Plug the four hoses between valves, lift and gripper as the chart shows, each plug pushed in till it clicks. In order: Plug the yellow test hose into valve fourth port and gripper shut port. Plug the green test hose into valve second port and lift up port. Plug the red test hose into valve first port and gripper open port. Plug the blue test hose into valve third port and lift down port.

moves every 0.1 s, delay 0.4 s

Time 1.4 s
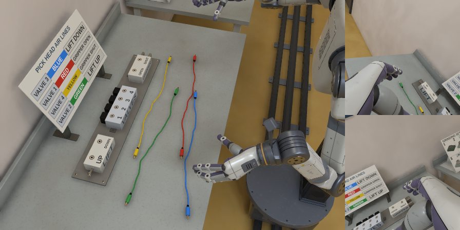C553 R535688510430556456445498584096t515488623i521606624m504606625r487607622l472604602e612714568 L530709372431542559560488579096t515512623i521394624m504394625r487393622l472396602e631750375

hold
Lm500502500
Li498500500m500519499r500511501l500502501
Li496500500m500544485r500542494l502524507
Li495500500m501554462r502563467l506554496
Lm502539457r503549448l507560468
Li498500500m502516470r502521458l505537455
Lm501504488l501510466
Lm500501494
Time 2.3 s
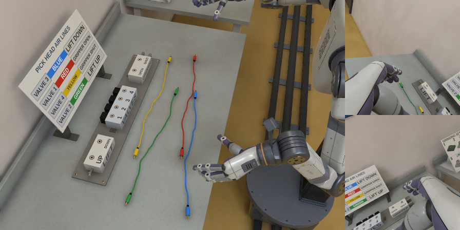C553 R535688510430556456445498584096t515488623i521606624m504606625r487607622l472604602e612714568 L530709372431542559560487579091t515512623i519395624m504418622r487412622l472403606e631750375

Lm500500496r500500498l500498495
Rm500498500 Lr500500498l500499497
Ri498500500m500481499r500489501l500498501 Lr500500498l501500498
Ri496500500m500456485r500458494l502476507 Lr500500498l501500499
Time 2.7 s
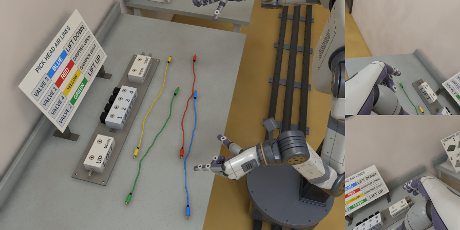C553 R535688510430556456445498584096t515488623i521606624m504606625r487607622l472604602e612714568 L530709372431542559560487579072t515512623i515395624m506456578r490460571l479462566e631750375

Ri495500500m502446462r502437467l506446496
Rm502461457r503451448l507440468
Ri498500500m502484470r502479458l505463455 Lr500499499
Rl501490466
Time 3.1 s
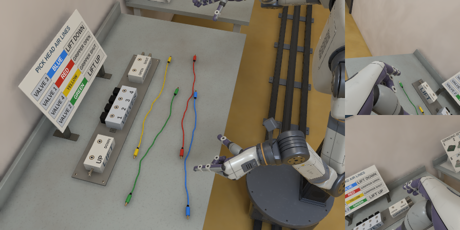C553 R535688510430556456445498584096t515488623i521606624m504600625r487604622l472604603e612714568 L530709372431542559560487579072t515512623i515394624m506456575r490461568l478461560e631750375

Rm500499494
Rm500500496r500500498l500502495
Rr500500498l500501497 B500505505
Rr500500498l501500498 B500518516
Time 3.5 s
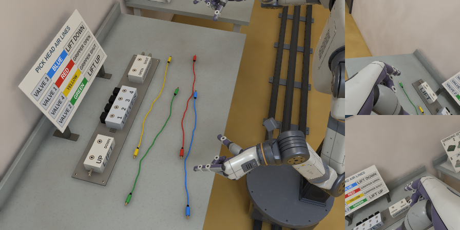C553 R535688510430556456445498584071t515488623i516605624m506544579r490539572l479537569e612714568 L530709372431542559560487579072t515512623i515394624m506456575r490460567l479461560e631750375

Rr500500498l501500499 B500534529
B501545538
B502547540
Rr500501499 B502540535
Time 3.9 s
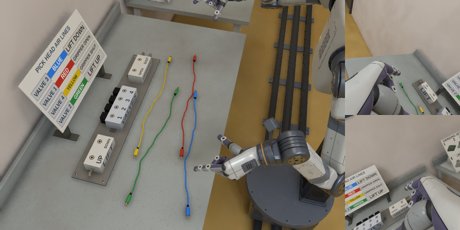C553 R534688508430556455445498583072t515488623i515606624m506544575r490539569l478539560e609714564 L531708370431542558559488580072t515512623i515394624m506456575r490460567l479461560e631750371

B502526523
B502510509
hold
hold
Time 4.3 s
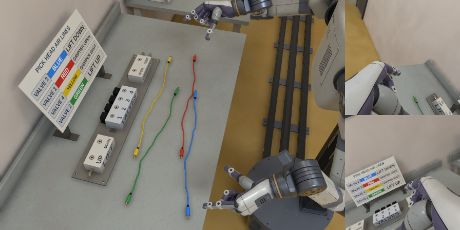C553 R524688479435556448437498577072t515488623i515606624m506544575r490539567l479539560e595714545 L534709341425542551551487585072t515512623i515394624m506456575r490460567l479461560e634750355

hold
hold
hold
hold
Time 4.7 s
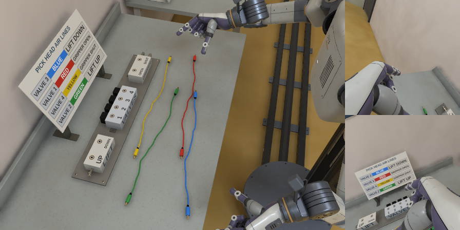C553 R521688468437556446434498575072t515488623i515606624m506544575r490540567l479539560e588714536 L537709331423542548548488587072t515512623i515394624m506456575r490460567l479461560e636750348

hold
hold
hold
hold
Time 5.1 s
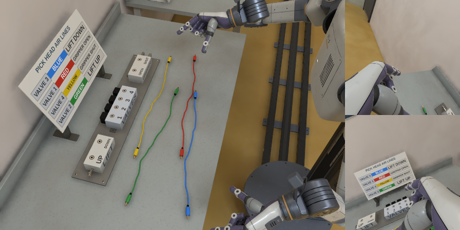C553 R521688468437556446434498575072t515488623i515606624m506544575r490540567l479539560e588714536 L537709331423542548548487587072t515512623i515394624m506456575r490460567l479461560e636750348

R500501500 L500501500
R500505501e500504500 L500504501e500504500
R500511500e500511500 L500511500e500511500
R500518500e500518500 L500518500e500518500
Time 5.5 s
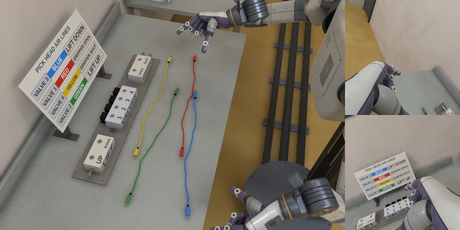C553 R521688468437556446434498575072t515488623i515606624m506544575r490540567l479539560e588714536 L537709331423542548548488587072t515512623i515394624m506456575r490460567l479461560e636750348

R500524499e501523500 L500524500e502522502
R500528500e503526501 L500528500e503524504
R500527500e502526500 L500527500e503524503
R500524500e501524500 L500524500e501523501
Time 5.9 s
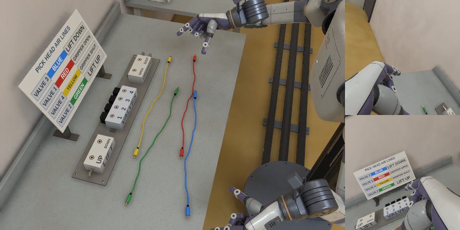C553 R521690468437556446434498575072t515488623i515606624m506544575r490540567l479539560e589716537 L537711331423542548548488587072t515512623i515394624m506456575r490460567l479461560e636752348

R500522500e500522500 L500522500e500522500
R500522500e500522500 L500522500e500522500
R500522500e500522500 L500522500e500522500
R500522500e500522500 L500522500e499522500
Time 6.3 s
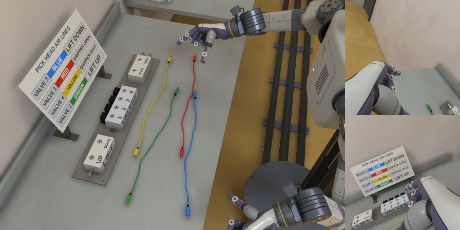C553 R521701468437556446434498575072t515488623i515606624m506544575r490540567l479539560e589726537 L537721331423542548548487587072t515512623i515394624m506456575r490460567l479461560e637761350

R500521500e499522500 L500521500e499522499
R500521500e499522500 L500521500e499522499
R500522500e500522500 L500522500e500522499
R500522500e500522500 L500522500e500522500
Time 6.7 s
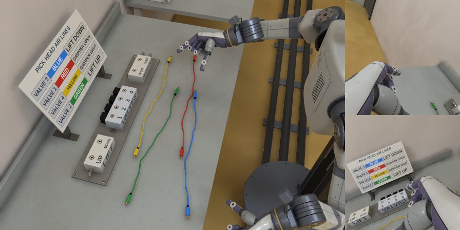C553 R521710468437556446434498575072t515488623i515606624m506544575r490540567l479539560e590735537 L537730331423542548548488587072t515512623i515394624m506456575r490460567l479461560e637770350

R500521500e499521500 L500520500e499522498
R500516500e496518499 L500516500e495521494
R500509500e496511499 L500509500e495514494
hold
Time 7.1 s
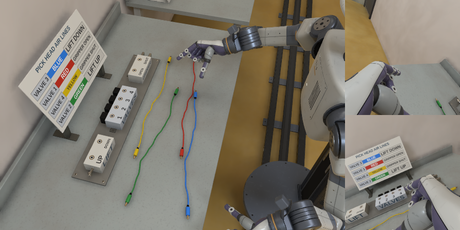C553 R521720468437556446434498575072t515488623i515606624m506544575r490540567l479539560e589746537 L537740331423542548548488587072t515512623i515394624m506456575r490460567l479461560e637781350

hold
hold
hold
hold
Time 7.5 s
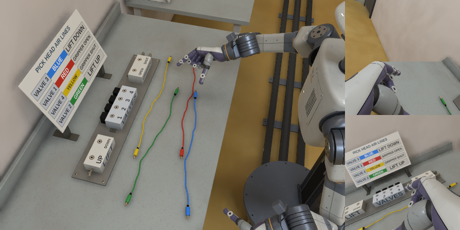C553 R521725468437556446434498575072t515488623i515606624m506544575r490540567l479539560e588751536 L537745331423542548548487587072t515512623i515394624m506456575r490460567l479461560e635787348

hold
L499500501
L496501504501502500500
L492502508501503500500
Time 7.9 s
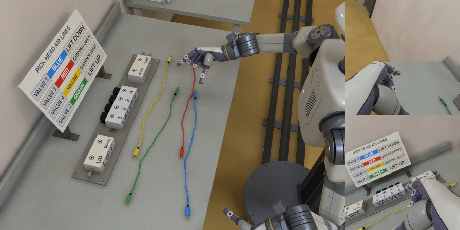C553 R521725468437556446434498575072t515488623i515606624m506544575r490540567l479539560e588751536 L537745331423542548548488587072t515512623i515394624m506456575r490460567l479461560e636787348

L487502512501505500500e489502503
L483502517502507500500e484502504
L479502523502509500500e480502504
L476502528502510501500e478502504
L474500533502512501500e474502505
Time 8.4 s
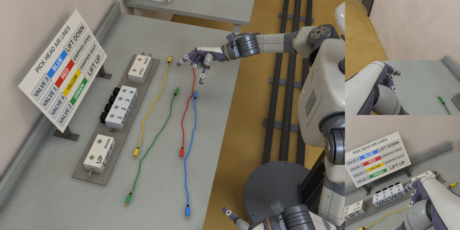C553 R521725468437556446434498575072t515488623i515606624m506544575r490540567l479539560e588751536 L535746333425542551550487585072t515512623i515394624m506456575r490460567l479461560e633787348

L471499539502514501500e470501505
L469497546501516501500e466499506
L468496552500518501500e463497506
L469493557499519501500e460495507
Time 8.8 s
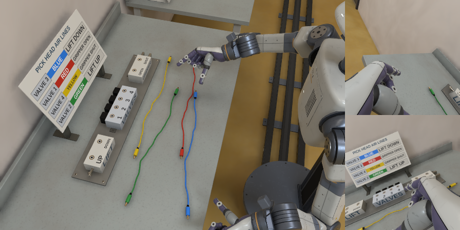C553 R521725468437556446434498575072t515488623i515606624m506544575r490540567l479539560e588751536 L528746342430540559559485579072t515512623i515394624m506456575r490460567l479461560e627788349

L470491562497520501500e458493507
L472489568495522502500e456490508
L476488572493523502500
L480487574492523502500
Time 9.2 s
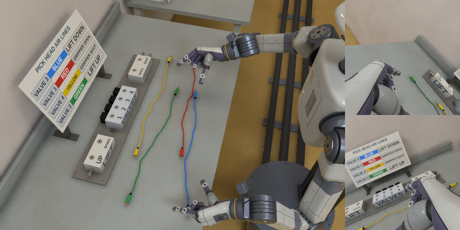C553 R521725468437556446434498575072t515488623i515606624m506544575r490540567l479539560e588751536 L516745360444538574575485564072t515512623i515394624m506456575r490460567l479461560e614788352

L485486577490523503500
L489487577487523504500e454477509
L494489575484523505500e455473507
L498493572482523505500e456469507
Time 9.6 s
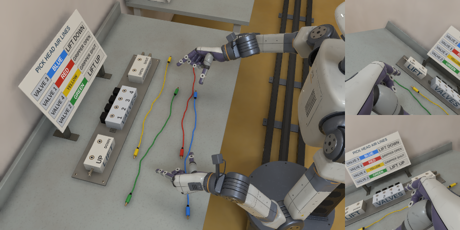C553 R521725468437556446434498575072t515488623i515606624m506544575r490540567l479539560e588751536 L506742387467542585591489540072t515512623i515394624m506456575r490460567l479461560e596784355

L501496568480521505500e458466509
L503501562478520506500e459463508
L504505554476518507500e462461508
L504508546475517507500e465459508
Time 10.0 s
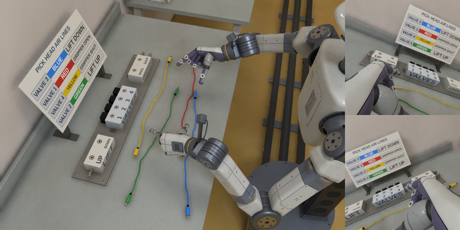C553 R521725468437556446434498575072t515488623i515606624m506544575r490540567l479539560e588751536 L502737417492556582599498511072t515512623i515394624m506456575r490460567l479461560e578775359

L502510537474514507500e468456508
L500513528473512507500e471455507
L498514519472510508500e475455507
L495514512472509508500e478454508
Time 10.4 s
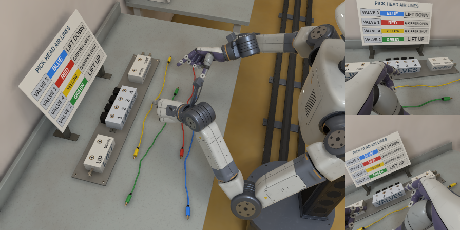C553 R521725468437556446434498575072t515488623i515606624m506544575r490540567l479539560e588751536 L503738442508578562598505482072t515512623i515394624m506456575r490460567l479461560e561761362

L491512504472506508500e481452507
L487510495473504508500e485455506
L484506488474502509500e488456506
L482502482475500509500e491458505
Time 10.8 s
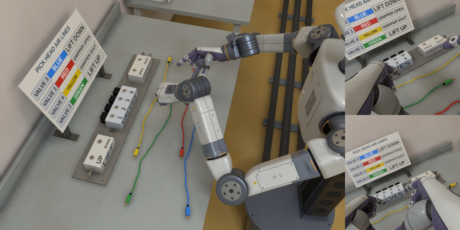C553 R521725468437556446434498575072t515488623i515606624m506544575r490540567l479539560e588751536 L503744453507596527593503463072t515512623i515394624m506456575r490460567l479461560e550743365

L479498478476499509500e493458506
L477494474477497508500e496460504
L476490471478496508500e497461504
L477486469480495508500e499463505
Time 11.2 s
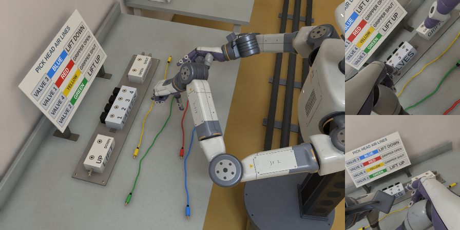C553 R521725468437556446434498575072t515488623i515606624m506544575r490540567l479539560e588751536 L498748450497599489590498457072t515512623i515394624m506456575r490460567l479461560e543725368

L478484469482495508500e501466502
L479481469484494508500e502470501
L481481471486494507500e502476502
L484482474488495506500e503477501
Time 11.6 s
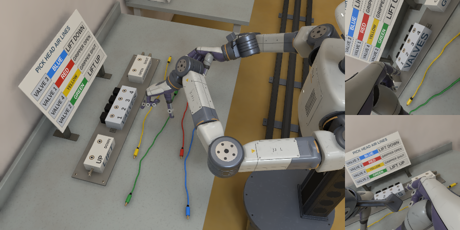C553 R521725468437556446434498575072t515488623i515606624m506544575r490540567l479539560e589751537 L489746439487590458592495461072t515512623i515394624m506456575r490460567l479461560e541709370

L487483477489495505500e503480502
L489484481491496504500e503484501
L492487485493497504500e502489501
L495490489496498503500e501493500
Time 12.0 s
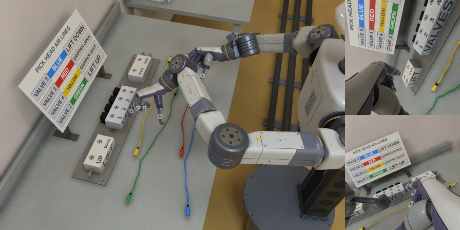C553 R521725468437556446434498575072t515488623i515606624m506544575r490540567l479539560e588751537 L480737425482575436595497470072t515512623i515394624m506456575r490460567l479461560e542694371

L497494493497498502500e501495500
hold
hold
hold
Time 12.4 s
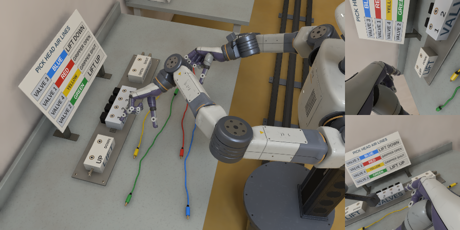C553 R521725468437556446434498575072t515488623i515606624m506544575r490540567l479539560e588751537 L476732417482566427597499475072t515512623i515394624m506456575r490460567l479461560e543690371

hold
R498500505503499498500t500504501i500496501 L500502500t500496501i500504501
R497501511507498496500t500512502i500489502 L500504500t500488502i500511502
R495501517510498494500t500512501i500486501 L500505501t500488501i500514501
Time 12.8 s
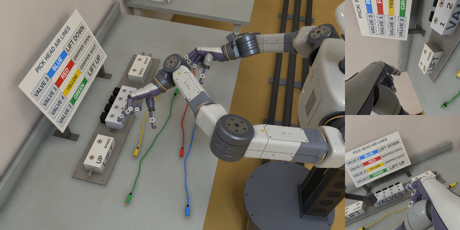C553 R521725468437556446434498575072t515488623i515606624m506544575r490540567l479539560e589751537 L475730415482564425597500477072t515512623i515394624m506456575r490460567l479461560e543689371

R494502520512497492500t500512500i500487500 L500506500t500488500i500513500
R493501523514496491500t500510500i500489500 L500506500t500490500i500511500
R492502526516496490500t500511500i500488500 L500507500t500489500i500512500
R492503527517496490500t500512500i500488500 L500507500t500488500i500512500
R492504527517496490500t500510500i500488500 L500508500t500490500i500512500
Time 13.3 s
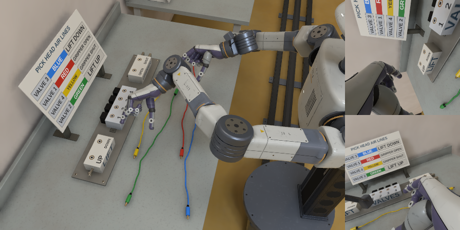C553 R520726473442565450432495573053t515500625i515592626m506544575r490540567l479539560e589746540 L475731416482564425597500477053t515500625i515408626m506456575r490460567l479461560e543690371

R492504526517496490500t500509500i500489500 L500508500t500491500i500511500
R491504526517496489500t500509500i500495500 L500509500t500491500i500505500
R491504526517496489500t500505500 L500510500t500495500
R492505526517496490500t501509498i501488497m500500499r500500498l500500499 L500510500t501491498i501512497m500500499r500500498l500500499
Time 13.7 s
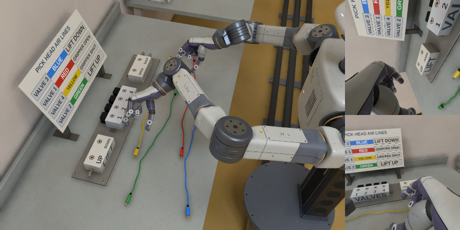C553 R517728483455581464427489567032t515514625i515577625m506544575r490540567l479539560e589739545 L475734416482564425597500477031t515486625i515423625m506456575r490460567l479461560e542691371

R492506526517495490500t500504500i500497500m500499500r500500499l499500500 L500510500t500496500i500503500m500500499r500500499l499500500
R492507526517496490500t501511498i501491498m500500499r500500499l500500499 L500511500t501489498i501509498m500500499r500500499l500500499
R492507526517496490500t499500500i499504501m500500501r500500501l500500501 L500512500t499500500i499496501m500500501r500500501l500500501
R492507525517496490500e498484504 L500512500i499496501m500500501
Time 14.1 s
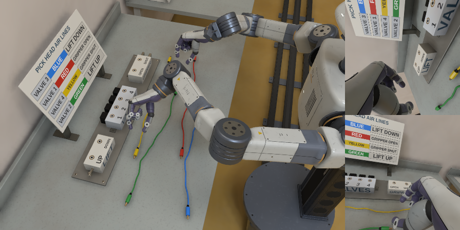C553 R514730493467592479422486560019t515522625i516570626m506544574r490540567l479539560e588733547 L475737415482564425597500477019t515478625i516430626m506456574r490460567l479461560e542693371

R492508525517496490500t499495501 L500512500t499505501e500503501
R492509525517496490500 L500511500
R492510525517496490500 L500510501
R492511524517496490500 L500510500
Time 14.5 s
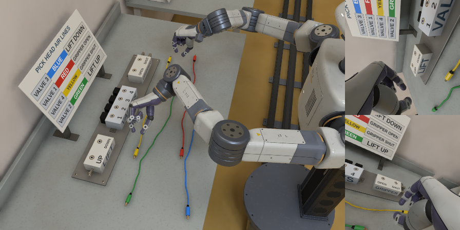C553 R512732504482598501416484552007t516531623i516562624m506543574r490540566l478539559e588728549 L475742416482564425597500477007t516469623i516438624m506456574r490460566l478461559e542695372

R492513524517495490500 L500511500
R493514523517495489500 L500510499
R493516523517496490500 L500509500
R493518522517496490500 L500508500
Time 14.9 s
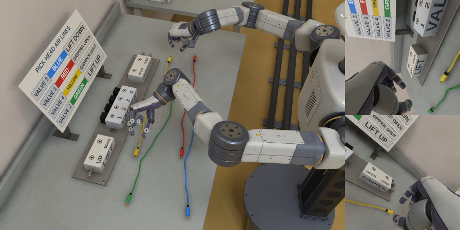C553 R509736515495597523411485543014t515526624i515566625m506543575r490540566l478539560e587723550 L475746416482564425597500477014t515474624i515433626m506456574r490460566l478461560e542697372

R494520520517496490500 L500507500
R495521518517496490500 L500507500
R495522514516496491500 L500507500
R496522509514496492500 L500506500
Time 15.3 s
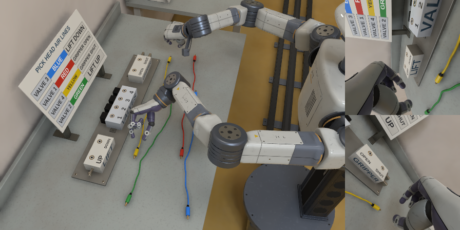C553 R507741526507589545407490534014t515526624i515567625m506543575r490540566l478539560e586722550 L475750416482564425597500477014t515474624i515433626m506456574r490460566l478461560e541699372

R498520505511496493500 L500505500
R499516502509497495500 L500505500
R500509501505499497500
R500504500
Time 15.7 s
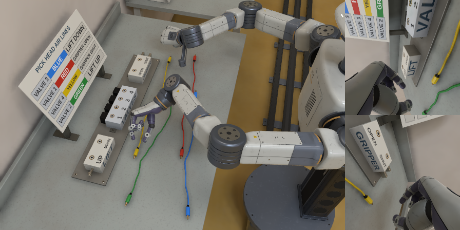C553 R505749534515575565404496528014t515526624i515567625m506543575r490540566l478539560e585723548 L475753416482564425597500477014t515474624i515433626m506456574r490460566l478461560e541701373

hold
hold
R498509500 L498508501
R496518501e498503497 L495517502
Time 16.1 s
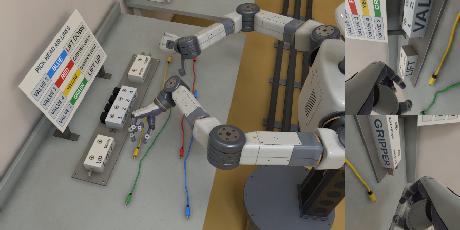C553 R504755536518564574403500523014t515526624i515567625m506543575r490540566l478539560e583724546 L475755416482564425597500477014t515474624i515433626m506456574r490460566l478461560e541702373

R494526502500501500500 L493526502
R494527502 L493529502500501500500
R495528501 L495529502e500514508
R496527501 L496526502
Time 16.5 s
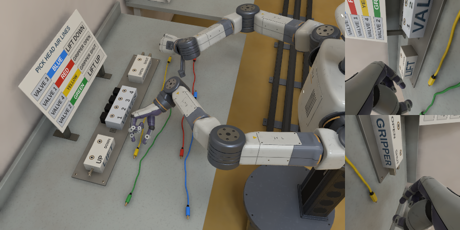C553 R504758536518564574403500524014t515526624i515567625m506543575r490540566l478539560e583725546 L474758416482564425597500477014t515474624i515433626m506456574r490460566l478461560e541704374

R497523501 L497522502
R498520501 L498519501
R499514500 L498515500
R500510500 L499511500
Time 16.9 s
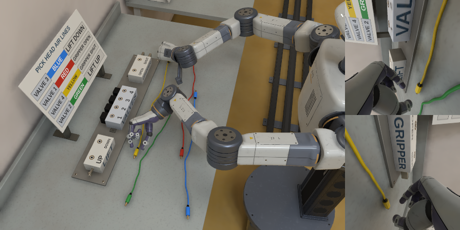C553 R501768536519564574403500525014t515526624i515567625m506543575r490540566l478539560e582728544 L472768417482564425597500476014t515474624i515433626m506456574r490460566l478461560e541708376

R500505500
R500502500
Ri500501500
hold
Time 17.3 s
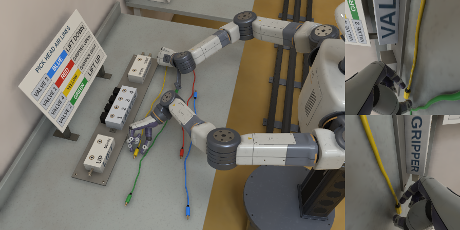C553 R501775537519564574403500525014t515526624i515567625m506543575r490540566l478539560e582732543 L471775417482564425597500476014t515474624i515433626m506456574r490460566l478461560e541713379

Rt501501500 L500501500t501499500
Rt501505500i500496500 Lt501494500i501506500
Li500506500
Rt501505500 Li500507500
Rt501504500i501495500 Lt500496500i501507500
Rt501504500i501495500 Lt500496500i501507499
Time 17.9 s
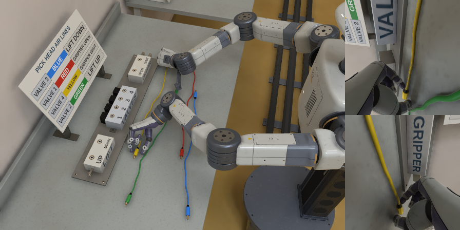C553 R501776537519564574403500525014t514526624i515567625m506543575r490540566l478539560e582733543 L471776417481564425597500476014t514474624i515433626m506456574r490460566l478461560e541714379

Rt501504500i501494500 Lt500496500i501509499
Rt501504500i501493500 Lt500499500i501505499
Rt500504500i501492499 Lt501493498i502510497m500500499r500500499l501500499
Ri501493499 Lt502486495i503515494m500500497r500500497l501500497
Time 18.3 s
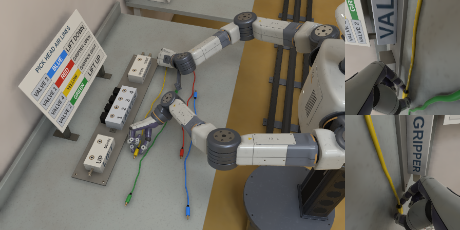C553 R501776537519564574403499525006t514532624i515563626m506543575r490540566l478539560e582733543 L471775417481564425597500476004t515467624i515440626m506456574r490460566l478461560e541714379

Rt501506498i502490497m500500499r500500499l501500499 Lt502482493i503519492
Rt502513495i503484494m500500497r500500497l501500497 Lm500500497r500500497l501500497
Rt502517493i504480492 Lm500500497r500500497l501500497
Rm500500497r500500497l501500497 Lm500500497r500500497
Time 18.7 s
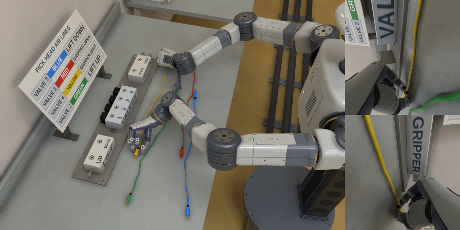C553 R501775537518564574403499525002t515535625i515561627m506543575r490540566l478539560e582732543 L471775417481564425597501476002t515466624i516442626m506456573r490460565l479461559e541714379

Rt502517494m500500497r500500497l501500497 Lm500500497r500500497l500500498
Ri502480492m500500497r500500497
Rm500500497r500500497l500500498 Lm500500497r500499497l500500498
hold
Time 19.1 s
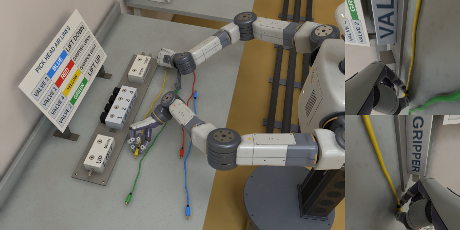C553 R501775537518564574403499525000t515536624i517559626m506544572r490540563l479539557e582732543 L471775417481564425597501476001t515465624i516442626m506456569r490460561l479461555e541714379

R500501500m500500497r500501497l500500498 L500500500t502483495m500500497r500499498l500499498
R500495500 L500493501
R500489500498501501500m500500497r500501498l500501498 L499485502501499500500t502483494m500499497r499499499l500499499
R499484500495503504500t502514495i503484494m500500497 L499478504505498501500t501488496i502513496l500499499
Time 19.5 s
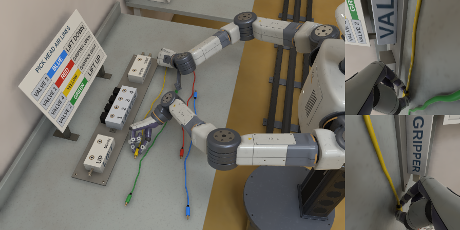C553 R501775537519564574403499525000t515536624i515559626m506544568r490540560l479539554e582733543 L471775417481564425597500476001t515466624i516443626m506456566r490459558l479461553e541714379

R500484500492504507500t501509498i502489497r499501499l500501499 L499477505510496501500t501492498i502509498r500499499
R499483501489505509500t501507498i501490497m500501498l500501499 L499476509515495502500r500498499l500499500e499486493
R499483501487506510500m500501499r500502499 L498476512518494502500m500500501
R498482501485507511500l500501500e506494508 L498477515519493503500
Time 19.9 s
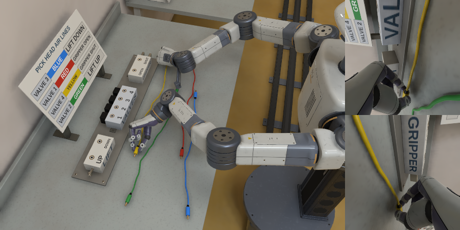C553 R501772537518567572404498526001t515536624i516559626m506544565r490541557l479540552e583731543 L471771418482566427597501477002t515466624i516442626m507455563r490459557l478459551e541712378

R497481500485507512500t502509497i502491497r500501500e507495508 L498478517519493503500
R496481500485507513500e506496507 L499481520519493503500
R496482499485507512500e506498506 L498482521519493503500
R495483499485507512500e505498505 L497485522519493503500
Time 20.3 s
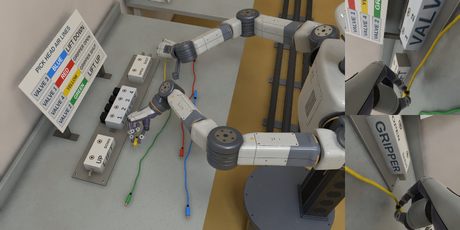C553 R500767536515578560406492533002t515535624i516559626m506545563r490542556l478541551e585730546 L471763422485579440598507484003t515467624i517442626m507455563r490457556l478458551e541708376

R494483498485507512500 L497486523519493503500
R493485498486507512500 L497488523519493502500
R492485498486507512500 L497490523520493503500
R491486498485507512500 L497491524520494503500
